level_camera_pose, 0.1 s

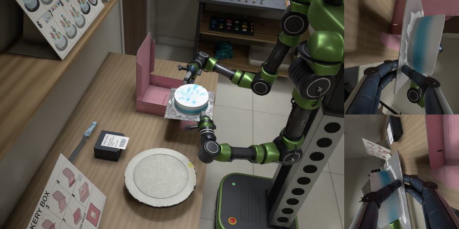R 116 1025 1304, -37 47 -80, 20 88 43, 0, tips 0 -9 145, 12 6 146, -12 6 146. L 189 1024 1092, -3 47 88, -2 -88 47, 0, tips 0 7 145, 12 -8 146, -12 -7 146. Base. Camera 1221, 4 68 74, 100 -5 0
R529756576463547420520588543000t500500500i500500500m500500500 L547756523497547588498412547000t500500500i500500500m500500500 B500500500

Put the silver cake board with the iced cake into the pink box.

R529756576464547420520588543000t500514495i500480489m500480489 Lt500485493i500523486m500523486 B499496499
